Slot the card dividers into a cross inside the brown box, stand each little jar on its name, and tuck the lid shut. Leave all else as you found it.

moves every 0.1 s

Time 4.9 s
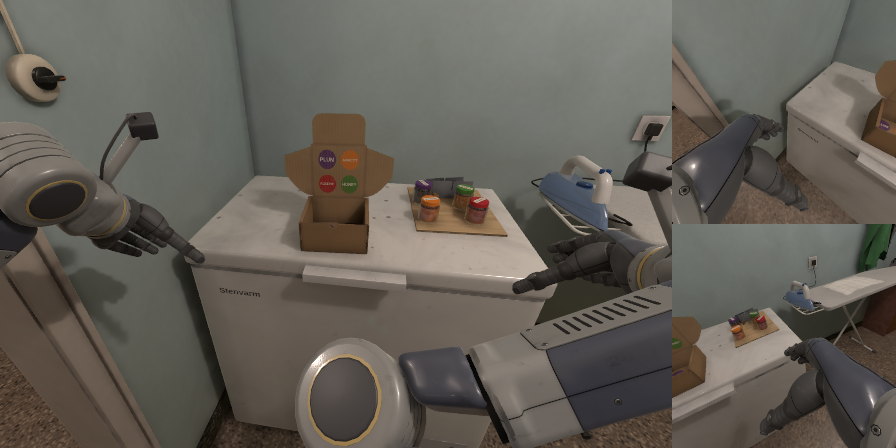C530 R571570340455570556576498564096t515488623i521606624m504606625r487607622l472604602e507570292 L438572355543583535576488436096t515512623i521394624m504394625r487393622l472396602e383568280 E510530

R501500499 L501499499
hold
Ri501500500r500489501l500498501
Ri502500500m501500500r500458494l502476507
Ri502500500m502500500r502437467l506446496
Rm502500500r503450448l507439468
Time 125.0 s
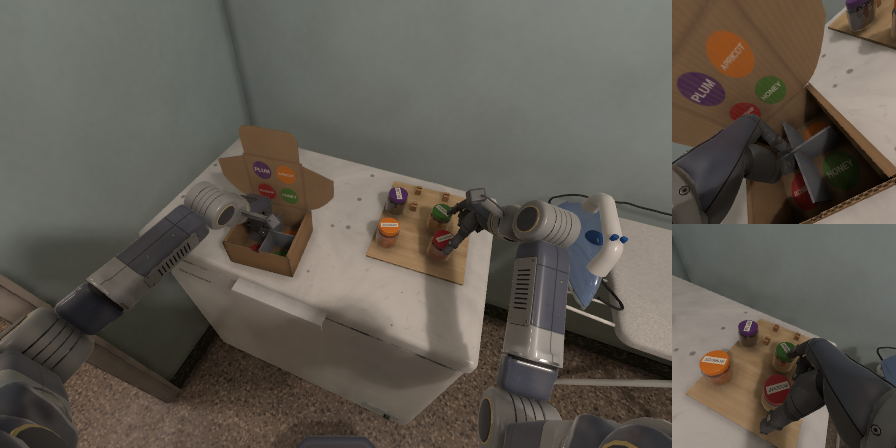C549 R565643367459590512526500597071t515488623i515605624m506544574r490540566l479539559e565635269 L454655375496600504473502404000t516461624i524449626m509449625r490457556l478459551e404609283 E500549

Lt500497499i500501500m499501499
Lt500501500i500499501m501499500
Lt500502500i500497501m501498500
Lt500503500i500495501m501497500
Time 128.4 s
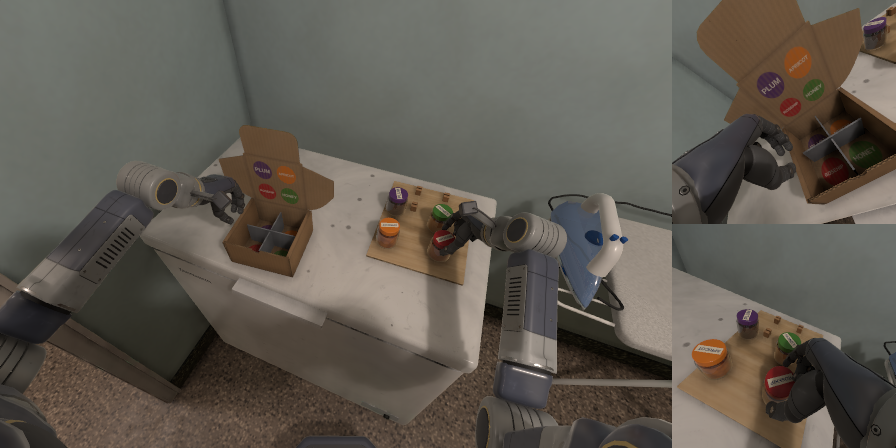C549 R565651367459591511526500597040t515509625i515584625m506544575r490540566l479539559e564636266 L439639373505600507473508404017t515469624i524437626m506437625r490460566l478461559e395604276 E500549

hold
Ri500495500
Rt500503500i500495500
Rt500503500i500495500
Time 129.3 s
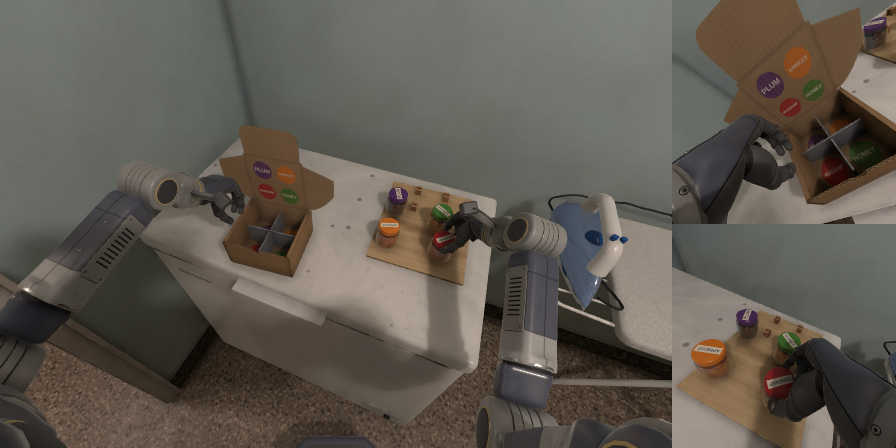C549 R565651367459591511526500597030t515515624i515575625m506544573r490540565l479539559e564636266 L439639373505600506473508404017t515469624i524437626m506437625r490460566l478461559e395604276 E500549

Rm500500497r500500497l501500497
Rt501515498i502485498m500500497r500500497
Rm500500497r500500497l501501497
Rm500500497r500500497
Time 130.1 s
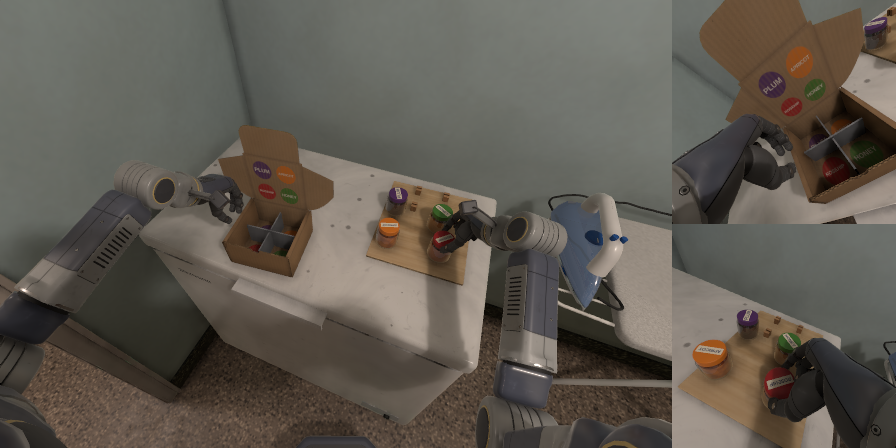C549 R564650367459591510526501596029t515515624i516574625m506544566r490540558l479540553e564636266 L438638373505600507473508404017t515469624i524437626m506437625r490460566l478461559e394604275 E500549

R482476498500496500500m500501497l500501499 L471481495502501494500
R469470498500494500500 L461476494502501493500
R459470498501492500500t502515498r499501499l500501499 L456473494503500493500e488492485
R454472497500490500500 L456473494503500493500e489491487
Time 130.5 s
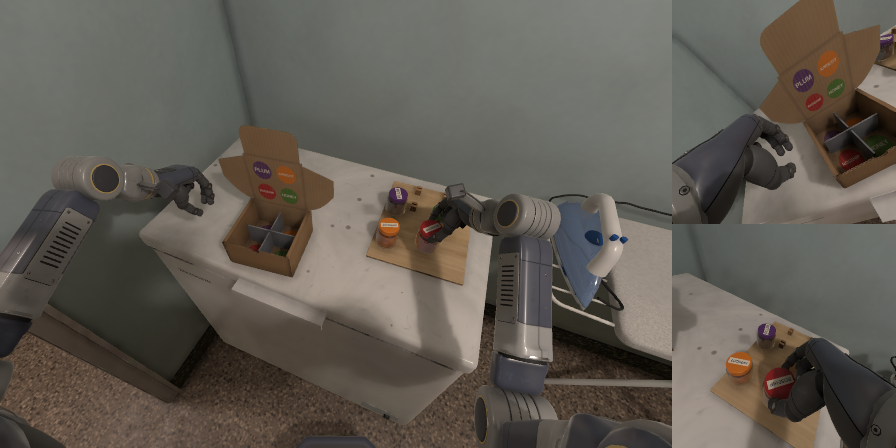C549 R552639366459591507518500598030t515515624i515574625m506545563r490541557l479541552e564634270 L423628371515598511473515405017t515469624i524437626m506437625r490460566l478461559e390603268 E500549

R453472497500490501500 L458474494502501493500e491492491
R453472498500490501500r500502499l500501500 L464477495502501493500e493493495
R453473498500490500500 L475483496502500495500
R452475498500490500500 L485490497501500498500
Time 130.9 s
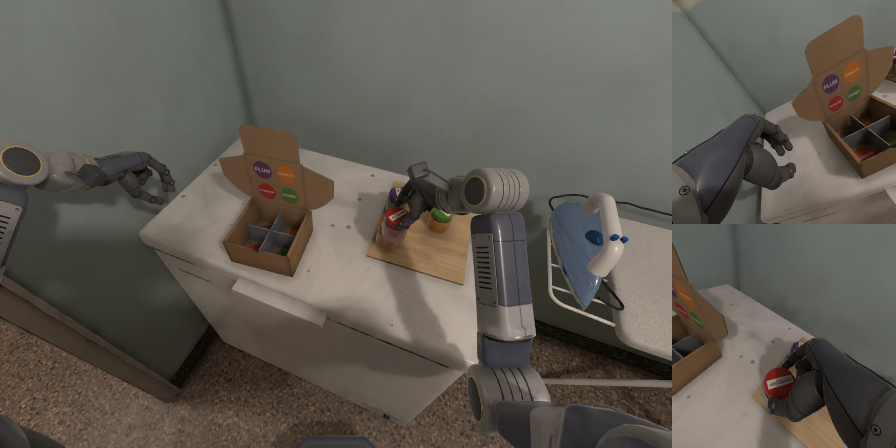C549 R531627365458591501503500600030t515515624i515574625m506545563r490543556l478542551e563631279 L407618369525596514474521406017t515469624i524437626m506437625r490460566l478461559e387600264 E500549

R450483499500490501500
R449492501500490501500 L500498499
R448499502500491500500 L501499499500500500500
R447503503500491500500
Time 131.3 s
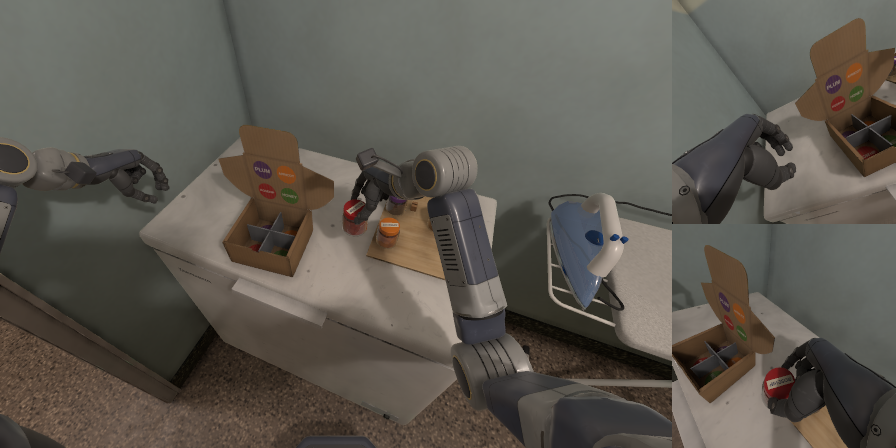C549 R507623365459591494488501599030t515515624i515574625m506545563r490543556l478542551e557627287 L405618369525596514474521406017t515469624i524437626m506437625r490460566l478461559e386599264 E500549

R447505503501490501500
R447504503501490501500
R447504503500491501500
R446504503500491501500e482484517
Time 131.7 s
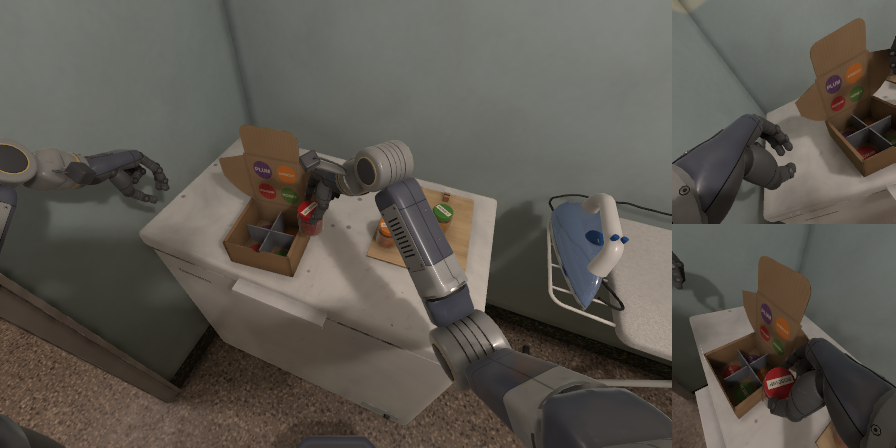C549 R483625366460591488473501596030t515515624i515574625m506545563r490543556l478542551e549622293 L406618369525596514474521406017t515469624i524437626m506437625r490460566l478461559e387599264 E500549

R446504504501491500500
R447504504501491500500
R449504503500491501500
R455503503501492501500
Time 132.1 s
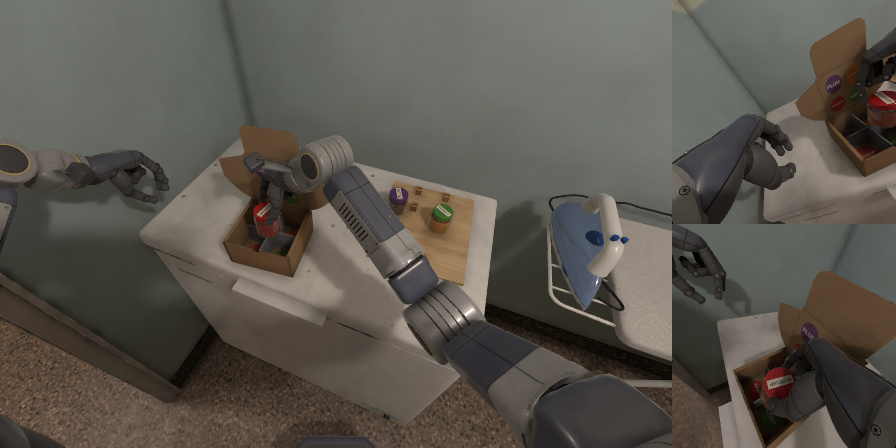C549 R459628367462591482459501591030t515515624i515574625m506545563r490543556l478542551e539613300 L406618369525596514474521406017t515469624i524437626m506437625r490460566l478461559e387599264 E500549

R468502502501494501500
R482501501
R494499500501499501500
hold
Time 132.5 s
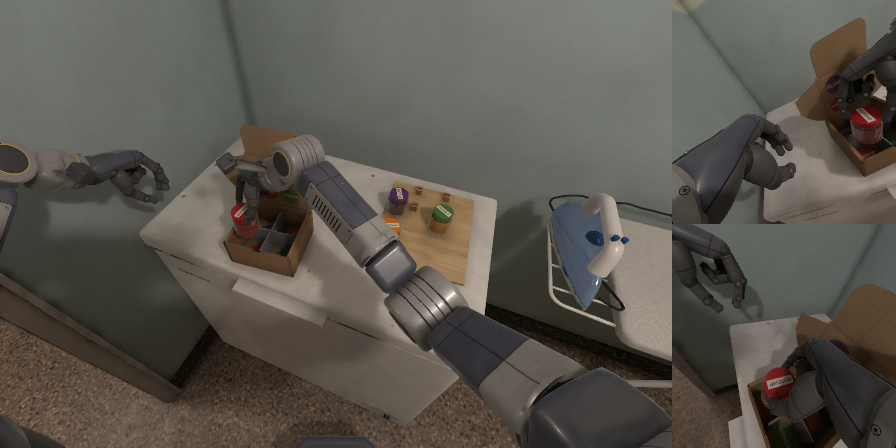C549 R449629367463591480454500589030t515515624i515574625m506545563r490543556l478542551e533609302 L406618369525596514474521406017t515469624i524437626m506437625r490460566l478461559e387599264 E500549

R502498499
hold
hold
hold
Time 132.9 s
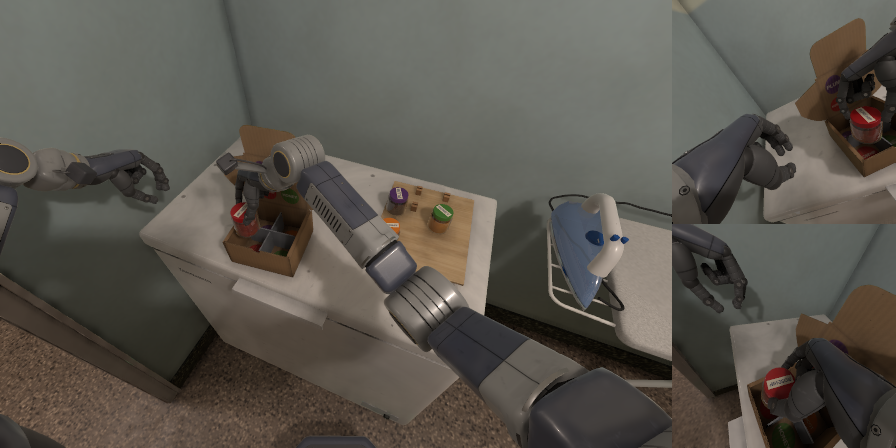C549 R449629368462591480454500589030t515515624i515574625m506545563r490543556l478542551e533609302 L406618369525596514474521406017t515469624i524437626m506437625r490460566l478461559e387599264 E500549

R502498499 L502498498
R503498499 L503498498
hold
hold
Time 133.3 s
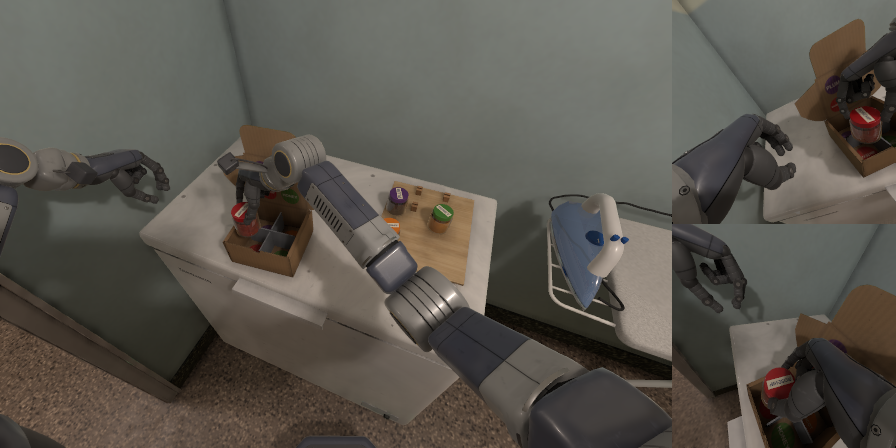C549 R449629368462591481454500589030t515515624i515574625m506545563r490543556l478542551e534609302 L406618369525596514474521406017t515469624i524437626m506437625r490460566l478461559e387599264 E500549

L501499499
R501499498
R501507498
R501519498
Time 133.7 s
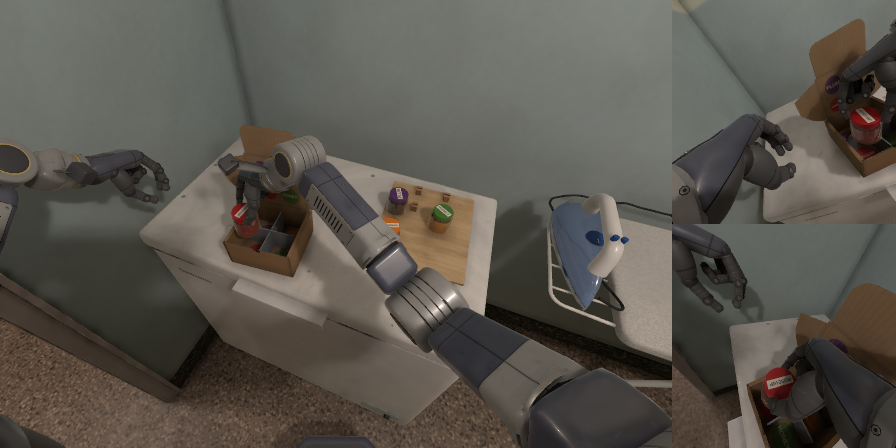C549 R449630368462591480454500589030t515515624i515574625m506545563r490543556l478542551e534610301 L406618369525596514474521406017t515469624i524437626m506437625r490460566l478461559e387599264 E500549

R500531499t503516498i501486497
R500539499
R501536499500500500500
R501528498
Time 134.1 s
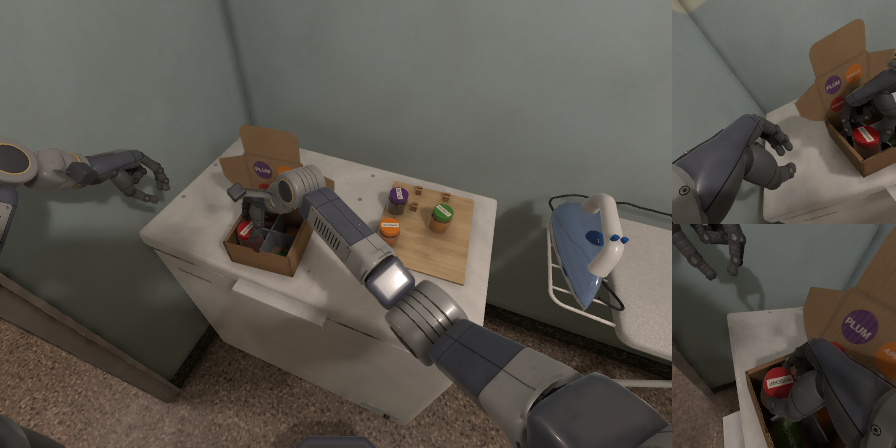C549 R449646368463591480453500589029t517515625i515575625m506545563r490543556l478542551e534613298 L406618369525596514474521406017t515469624i524437626m506437625r490460566l478461559e387599264 E500549

R501518498
R501511498t500515498
R501504499
R501501499t500513498i502488498
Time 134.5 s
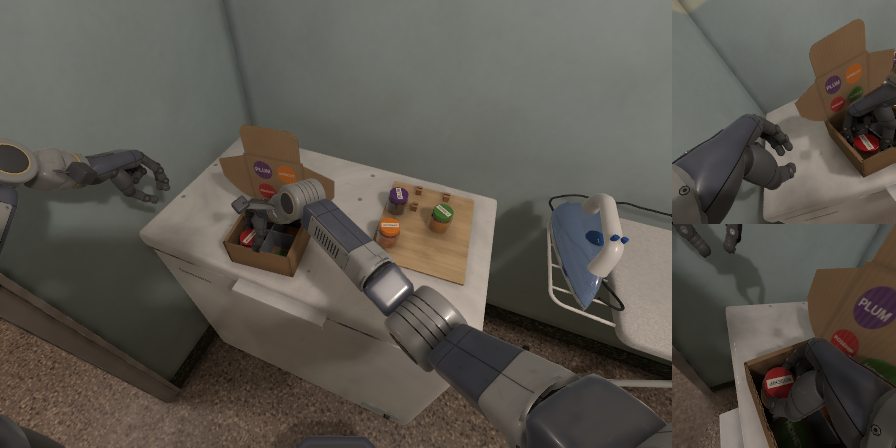C549 R449652368463591480454500589029t517515625i515574625m506545563r490543556l478542551e534615297 L406618369525596514474521406017t515469624i524437626m506437625r490460566l478461559e387599264 E500549

Rt500506499i500495499
Rt501500500i500501500
Rt501498500i500502500
Rt500497500i500503500
Rt500497500i500503500
hold
Rt499500500i500503500m500499505r500499502l500500502
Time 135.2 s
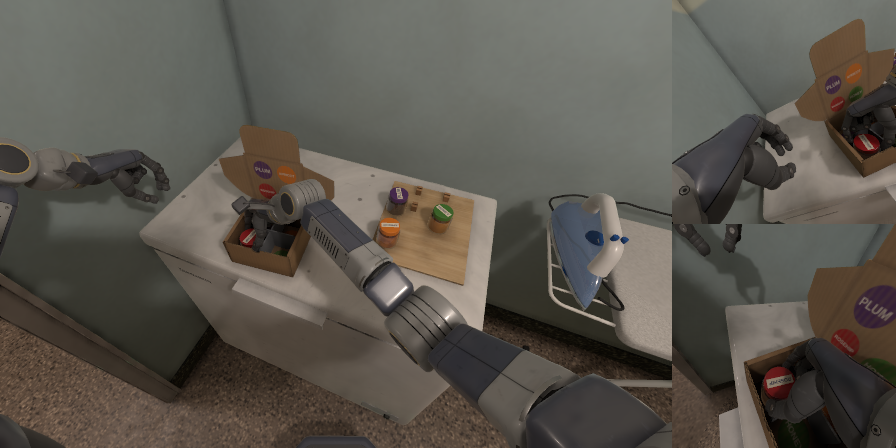C549 R449653368463591480454500589036t517511624i515579625m506545563r490543556l478542551e534615297 L406618369525596514474521406017t515469624i524437626m506437625r490460566l478461559e387599264 E500549

Rm500498507r500498506l501498505
Rt498501500m500498508r500498504l501497504
Rt499501500m500500506r500497504l501498505
Rt499501500m500501504r500498504l500500503
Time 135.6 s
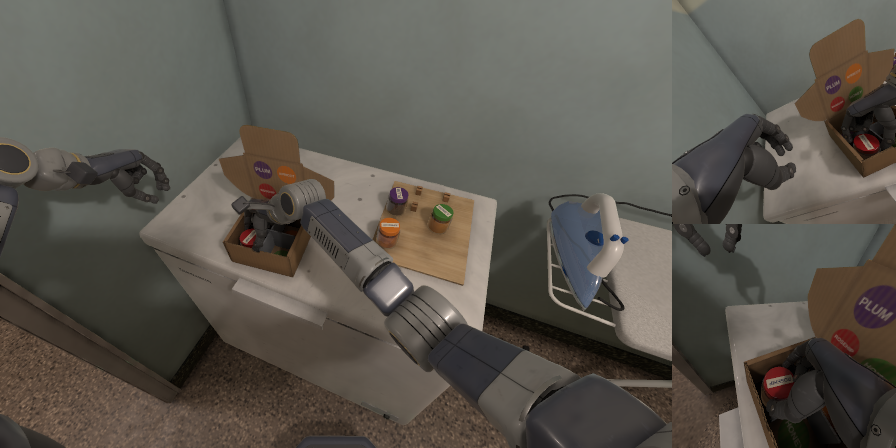C549 R449652368463591480454500589035t515512624i515581625m506543571r490540561l479539556e534615297 L406618369525596514474521406017t515469624i524437626m506437625r490460566l478461559e387599264 E500549

Rm500501503l500500503
hold
R501494499r500501502
R502488499
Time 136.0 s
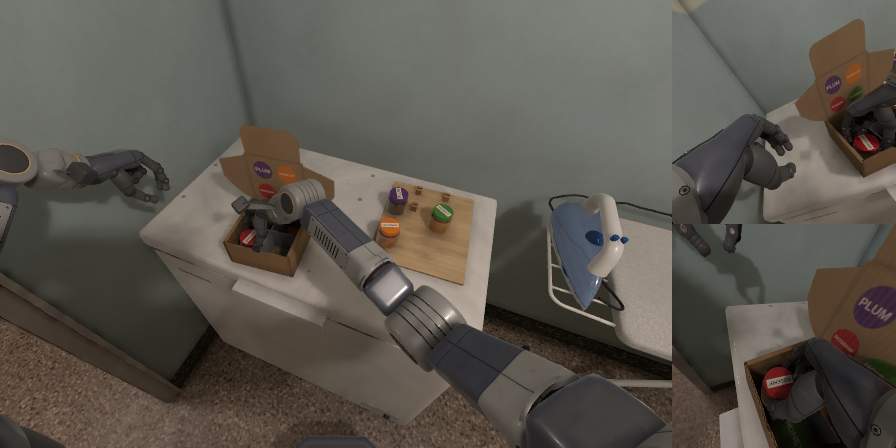C549 R449652368463591480454500589035t515512624i515581625m506544574r490539565l478539559e534614297 L406618369525596514474521406017t515469624i524437626m506437625r490460566l478461559e387599264 E500549

R504481498
R507476496t500498500i500503500
R518478493500500499500t500494500i500506500
R531486489501500497500
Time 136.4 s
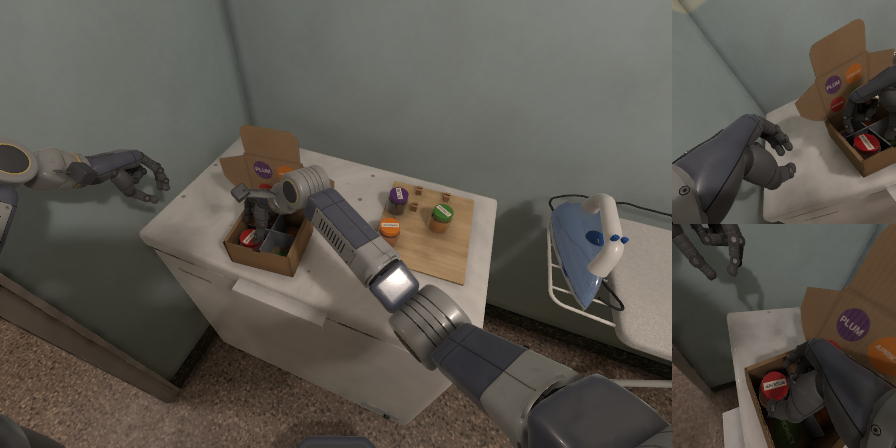C549 R453643366463591481454500589038t515510624i515584625m506544574r490540566l478539559e536615297 L406618369525596514474521406017t515469624i524437626m506437625r490460566l478461559e387599264 E500549

R542494485502500497500l500500501e527517489
R548498483502499497500
R551500481501499496500
R552501481501500496500
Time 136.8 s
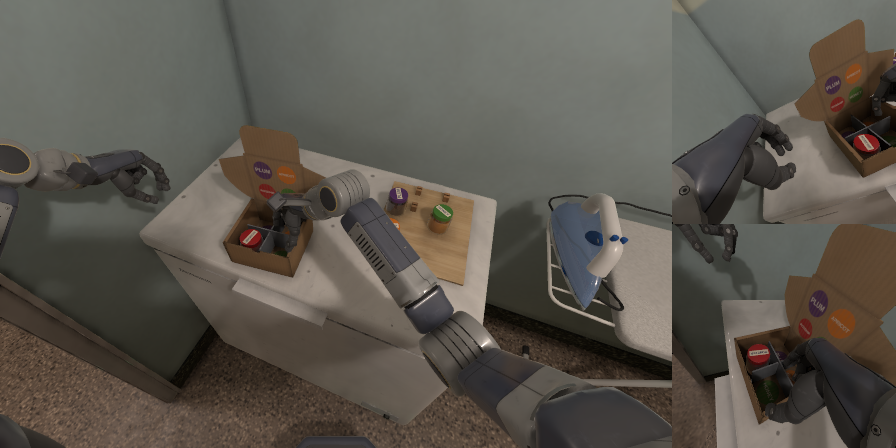C549 R473641360468593483454500589044t515507624i515587625m506544574r490540566l478539560e548624290 L406618369525596514474521406017t515469624i524437626m506437625r490460566l478461559e387600264 E500549

R551502482501500496500
R551502482501499496500
R551501484501499496500
R551501487502499496500
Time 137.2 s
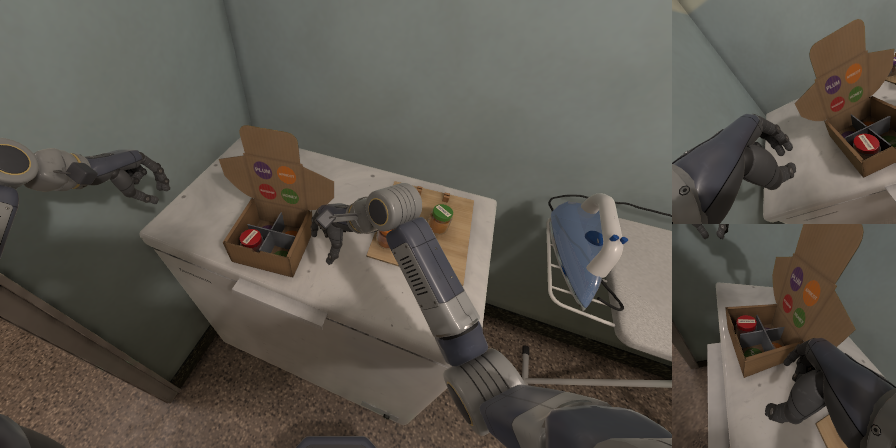C549 R495642354473595486454500589044t515506624i515587625m506544574r490540566l478539560e557631279 L406618369525596514474521406017t515469624i524437626m506437625r490460566l478461559e387600264 E500549

R550501497502499496500
R549500509501500496500
R548500519501500496500
R548500525502500496500
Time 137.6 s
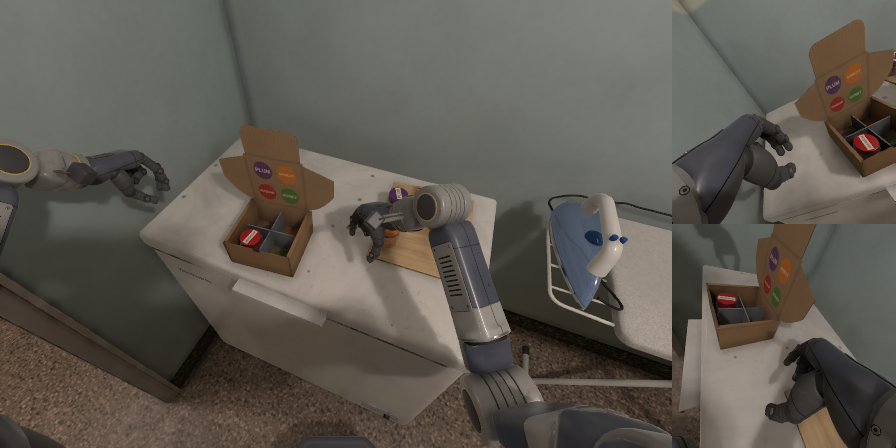C549 R517642357478597489454500589044t515506624i515587625m506544574r490540566l478539560e562632277 L406618369525596514474521406017t515469624i524437626m506437625r490460566l478461559e387600264 E500549

R547500527502500496500
R547499527502500496500
R547499526502500496500
R547499526502500496500
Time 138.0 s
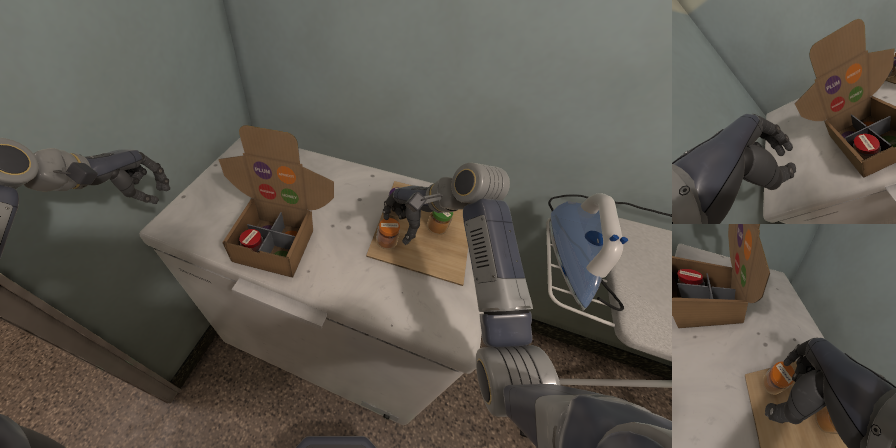C549 R537643370484598491453500589044t515506624i515587625m506544574r490540566l478539560e567627284 L406618369525596514474521406017t515469624i524437626m506437625r490460566l478461559e386600264 E500549

R546499526502500497500
R546499526502500497500
R546499525502500496500
R543499524502500496500
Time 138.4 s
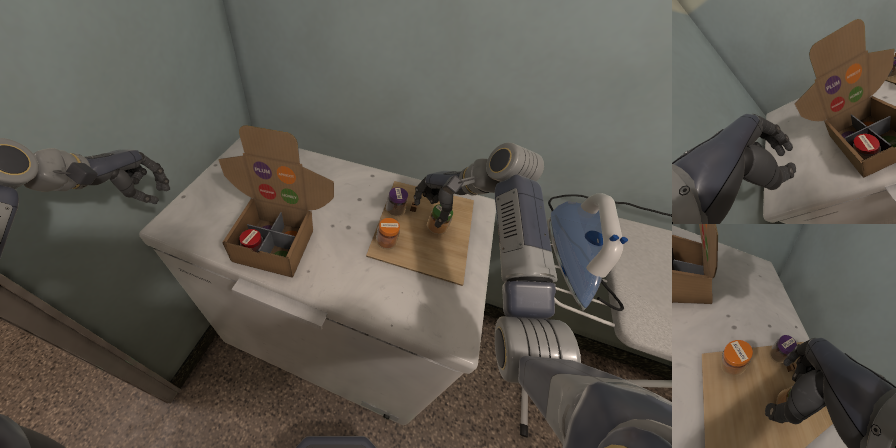C549 R557642382489599493453501588044t515507624i515587625m506544574r490540566l478539560e574620292 L406618369525596514474521406017t515469624i524437626m506437625r490460566l478461559e386600264 E500549

R534499518502500497500
R523499512502500498500
R512500505
hold
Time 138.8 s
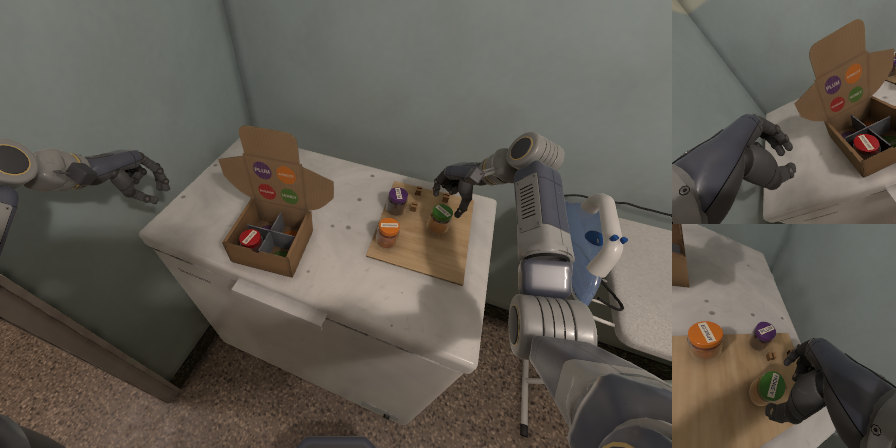C549 R568643389492600495453500588044t515507624i515587625m506544574r490540566l478539560e577614297 L406618369525596514474521406017t515469624i524437626m506437625r490460566l478461559e386600264 E500549

R500499499
hold
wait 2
R500500499
R499500499
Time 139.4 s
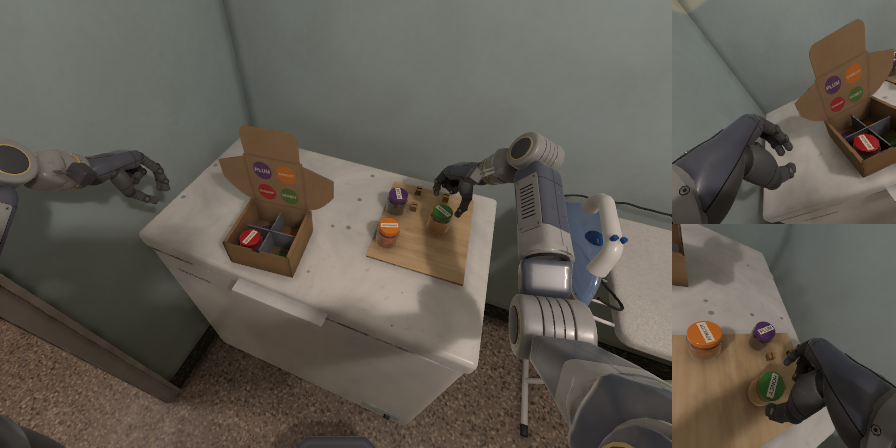C549 R568643389492600496453500588044t515506624i515587625m506544574r490540566l478539560e577614297 L406618369525596514474521406017t515469624i524437626m506437625r490460566l478461559e386600264 E500549

hold
hold
hold
R501504498t500501500i500498500
R501508498t500506500i501494500m500500499r500500499l501500499
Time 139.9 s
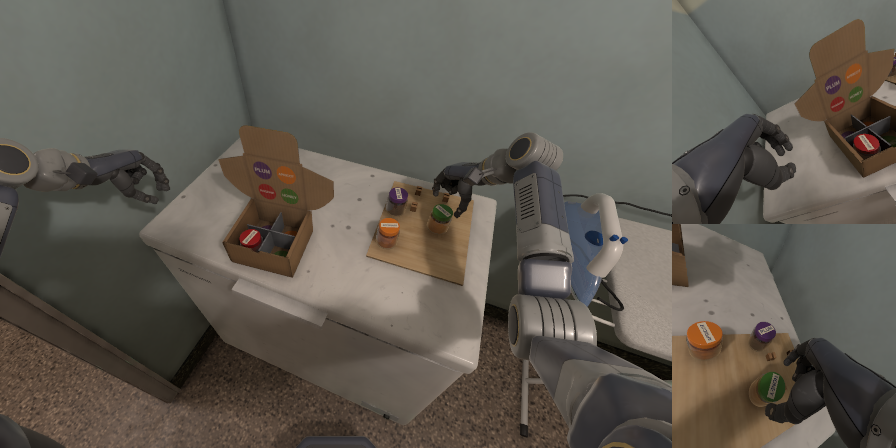C549 R568643389492600496453500588043t515507624i515586625m506544574r490540566l478539560e577614296 L406618369525596514474521406017t515469624i524437626m506437625r490460566l478461559e386600264 E500549

R501513499t500503500i500498500m500499500r500500501l501500500
R501515499t500505500i500495500r499500500l500500499
R501514499t500499500i500501500m500500501r500500501l500500501
R501510499501501500500l500500501
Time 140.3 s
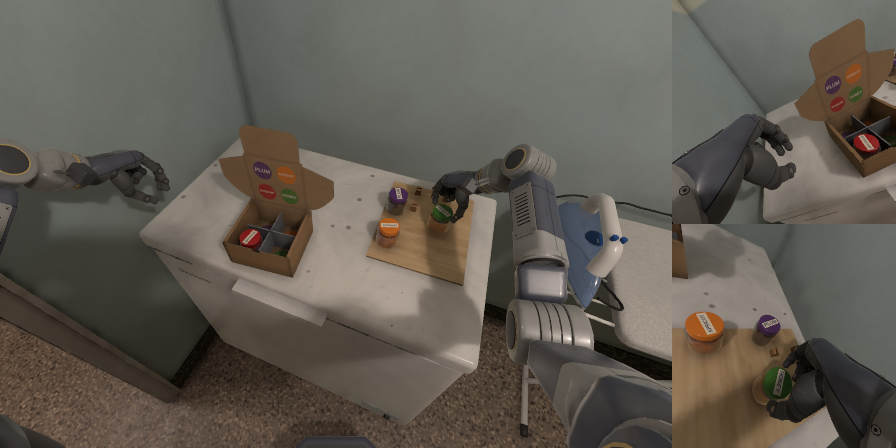C549 R568650389492600495453500588036t515511624i515582625m506543574r490540566l479539559e576616295 L406618369525596514474521406017t515469624i524437626m506437625r490460566l478461559e386600264 E500549

R500505499l501500500
hold
hold
Rt500504500i500495500
Rt500505500
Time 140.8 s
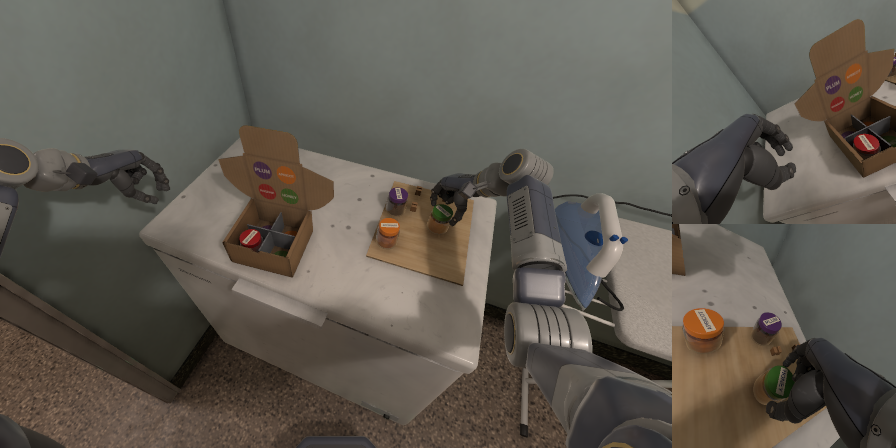C549 R568651389492600496454500589038t515510625i515583625m506543575r490540566l479539560e576617295 L406618369525596514474521406017t515469624i524437626m506437625r490460566l478461559e386600264 E500549

Ri500495500
Rt500504500i500495500
Rt500503500i500495500
Rt500504500i500501500
Rt500502500i500498500m500500499
Rt501508499i501492499m500500497r500500498l500500498
Rt501512498i501485498r500500497
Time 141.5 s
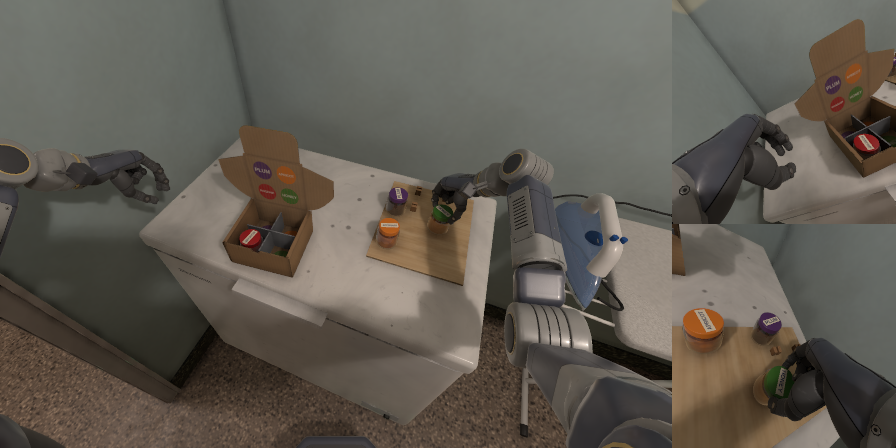C549 R568651389492600496454500589029t515516625i515577625m506544574r490540566l479539559e576617295 L406618369525596514474521406017t515469624i524437626m506437625r490460566l478461559e386600264 E500549

Rt501513498i502485498m500500497r500500497l500500497
Rt501515497i502484497m500500497r500500497
Rm500500497r500500497l501500497
Rt501515498i501485497m500500497r500500497
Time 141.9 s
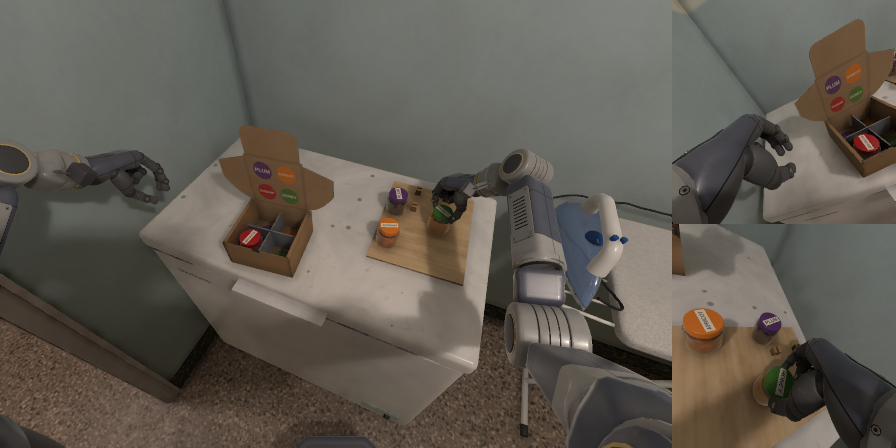C549 R568651389492600496454500589028t515516624i516575625m506544570r490540562l479539556e576617295 L406618369525596514474521406017t515469624i524437626m506437625r490460566l478461559e386600264 E500549

Rm500500497r500500497l500501498
Rm500500497r500500497l500500498
R501498498
R501494498m500500497r500501498l500501498
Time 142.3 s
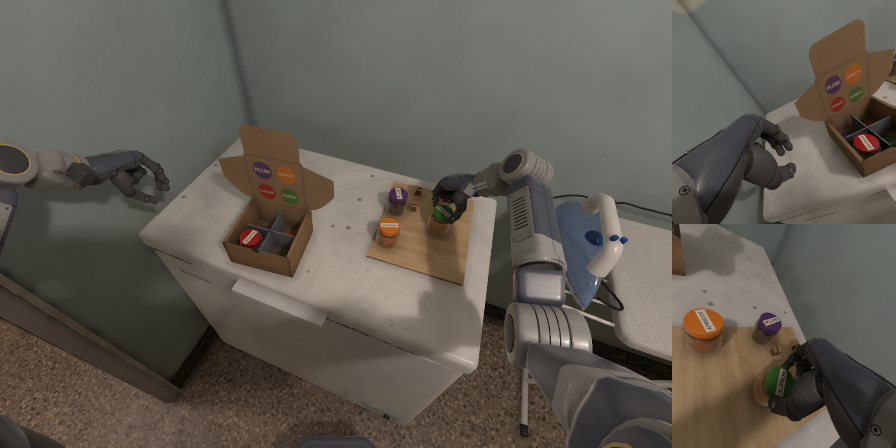C549 R568651389492600496454500589028t515516624i515575625m506544566r491540559l479540553e576617294 L406618369525596514474521406017t515469624i524437626m506437625r490460566l478461559e386600264 E500549

R500487499e505495503
R497477498
R493469495m500501498r499501499l500501499
R481470488
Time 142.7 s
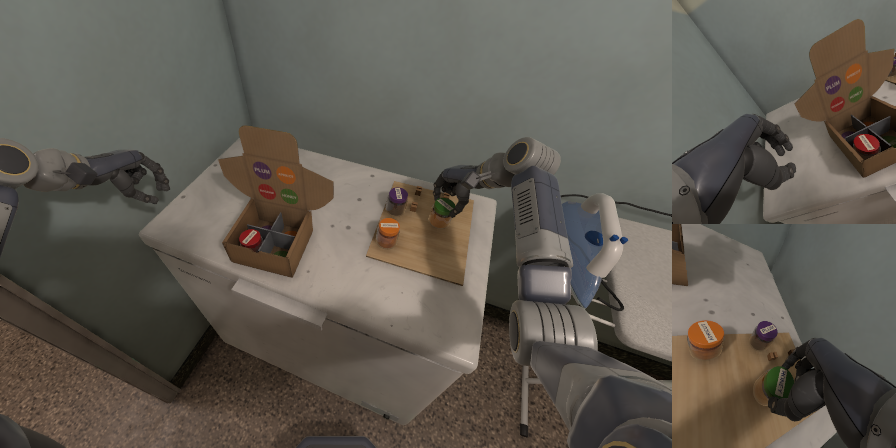C549 R566642388492600497454500589028t515516624i515575625m506544563r490541557l479541552e577615295 L406618369525596514474521406017t515469624i524437626m506437625r490460566l478461559e386600264 E500549

R469475482
R460479478r500502499
R455480476
R453481475
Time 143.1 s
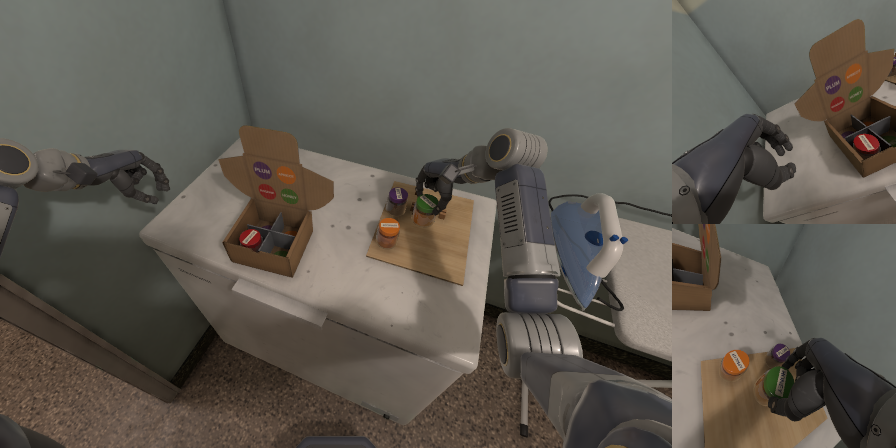C549 R550633379492600497454499589028t515516624i515575625m506545562r490543556l478542551e573620292 L406618369525596514474521406017t515469624i524437626m506437625r490460566l478461559e386600264 E500549

R454482475
R455482475
R454482476
R453485479
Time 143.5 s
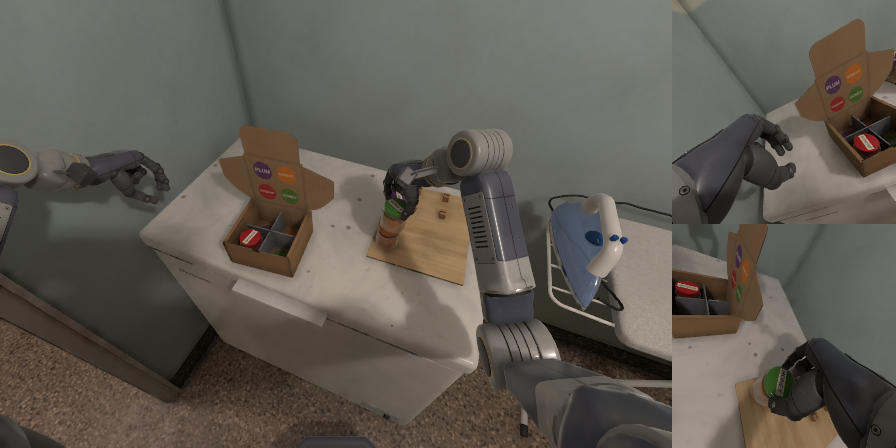C549 R529625368492600497454499589028t515516624i515575625m506545562r490543556l478542551e566623291 L406618369525596514474521406017t515469624i524437626m506437625r490460566l478461559e386600264 E500549

R452490484
R449497490
R448502496
R447506498
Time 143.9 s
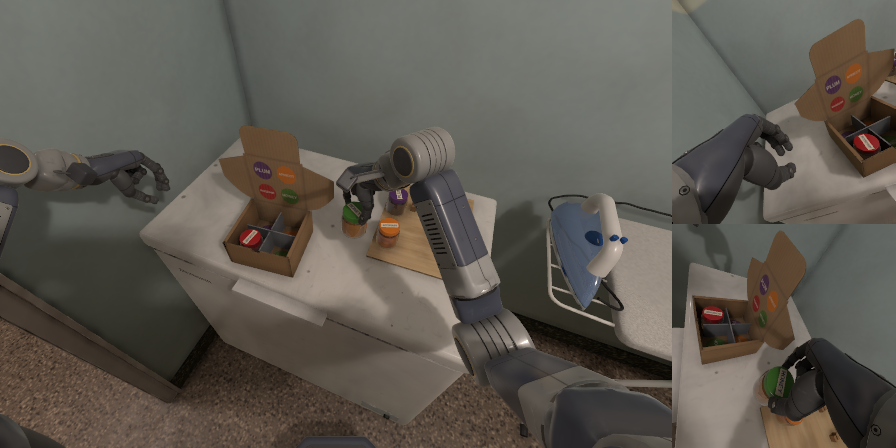C549 R507624363493600496454500589028t515516624i515575625m506545562r490543556l478542551e558622294 L406618369525596514474521406017t515469624i524437626m506437625r490460566l478461559e387600264 E500549

R447506498
R448506498e480490511
R448506499
R449506499
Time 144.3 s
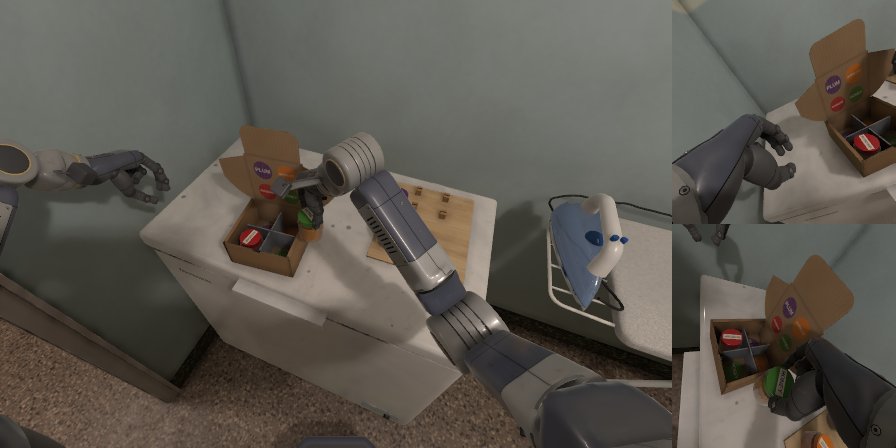C549 R483627363493600496454500589028t515516624i515575625m506545562r490543556l478542551e548618298 L406618369525596514474521406017t515469624i524437626m506437625r490460566l478461559e387600264 E500549

R452505498
R464503498
R478501499
R491500499
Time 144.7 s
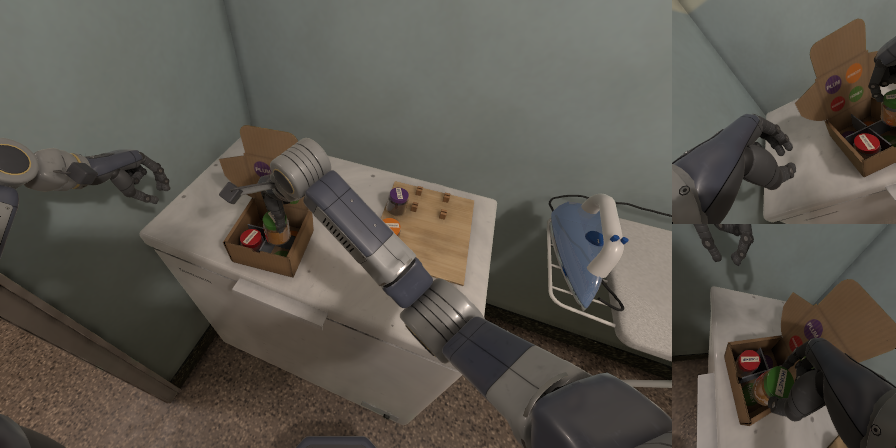C549 R466629362493600496454500589028t515516624i515575625m506545562r490543556l478542551e539614300 L406618369525596514474521406017t515469624i524437626m506437625r490460566l478461559e387600264 E500549

hold
hold
R501499499
hold
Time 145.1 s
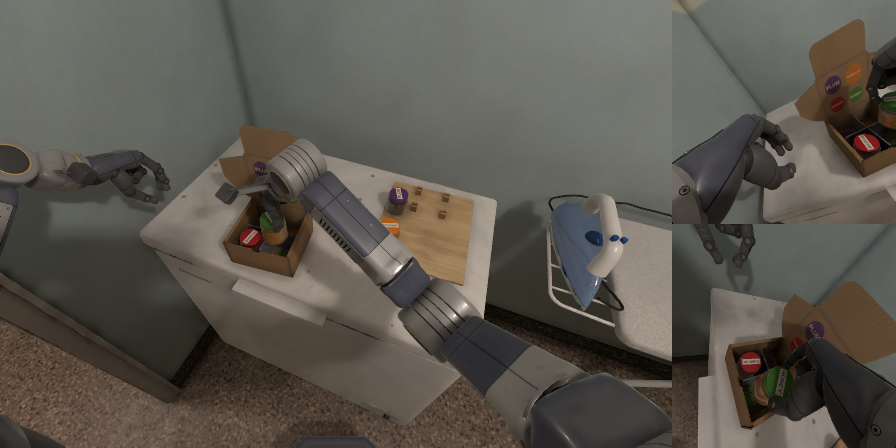C549 R465629362492600496454500589028t515516624i515575625m506545562r490543556l478542551e539614300 L406618369525596514474521406017t515469624i524437626m506437625r490460566l478461559e387600264 E500549

R501500499
R501509499
R502521499
R502532499
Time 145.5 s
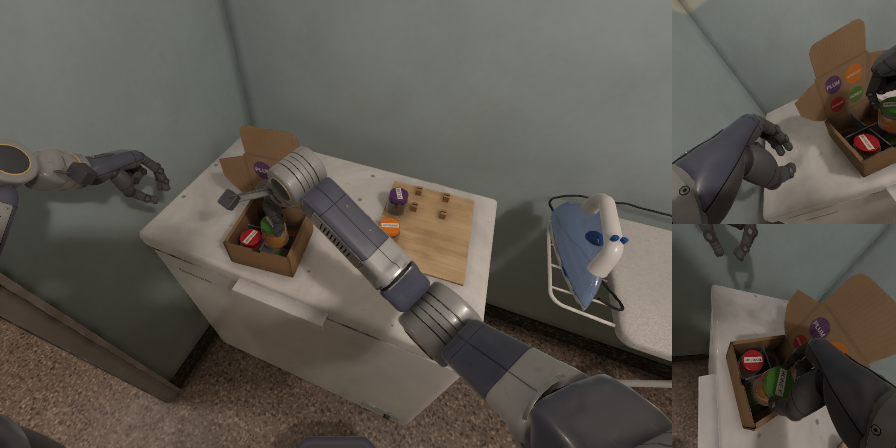C549 R465634362492600496454500589028t515516624i515575625m506545562r490543556l478542551e539615298 L406618369525596514474521406017t515469624i524437626m506437625r490460566l478461559e387600264 E500549

R502538499
R501535499
R501526499
R501517499
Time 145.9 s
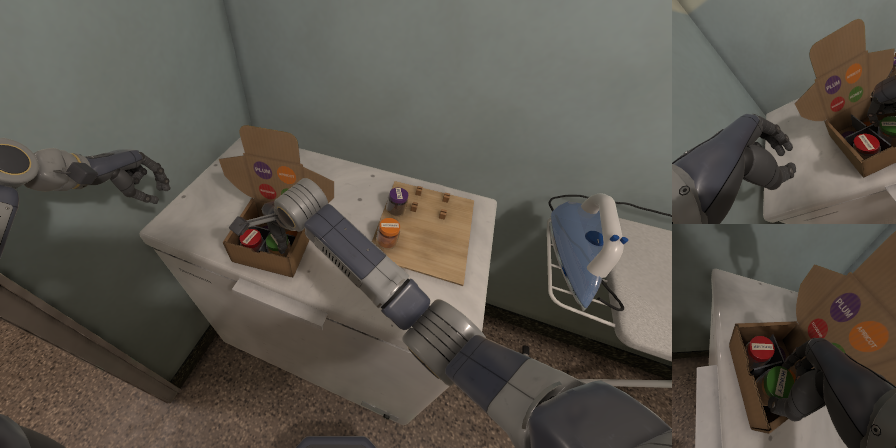C549 R465649363492600496454500589028t515516624i515575625m506545562r490543556l478542551e541620294 L406618369525596514474521406017t515469624i524437626m506437625r490460566l478461559e387600264 E500549

R501510499
hold
R501500499t500512498i501489498
Rt500504500i500496500
Rt500499500i500501500
Rt500498500i500502500
Rt500497500i500503500
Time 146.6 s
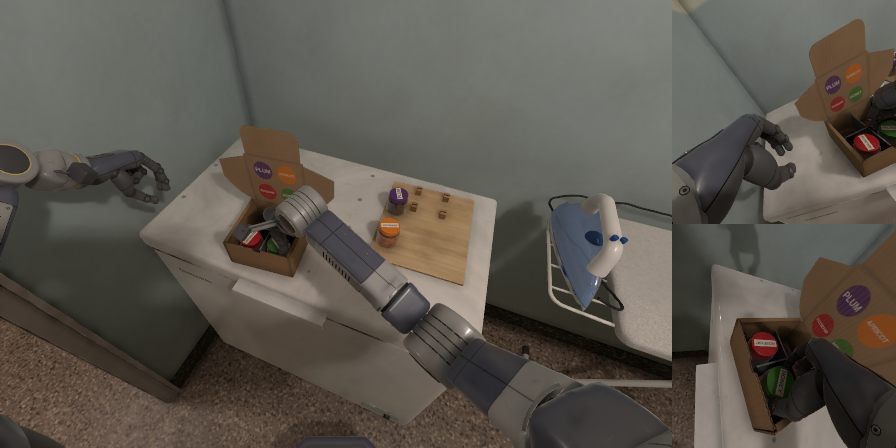C549 R465652363492600496454500589032t515514625i515578625m506545562r490543556l478542551e541621293 L406618369525596514474521406017t515469624i524437626m506437625r490460566l478461559e387600264 E500549

Rt500497500i500503500
hold
Rt500499500i500502500m500499505r500499502l500499503
Rm500498507r500498506
Rt500501500m500499509r500499504l501498506
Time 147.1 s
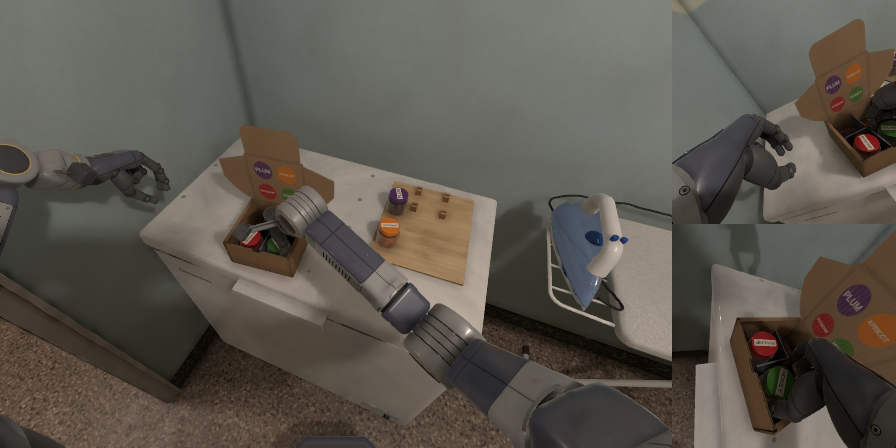C549 R465652363492600496454500589035t515512625i515580625m506543568r490541560l478541554e541621293 L406618369525596514474521406017t515469624i524437626m506437625r490460566l478461559e387600264 E500549

Rm500500506
Rm500501504r500500502l500500503
Rl500500502
Rm500500502r500500502l500500502
Rr500500502
Rr500500502
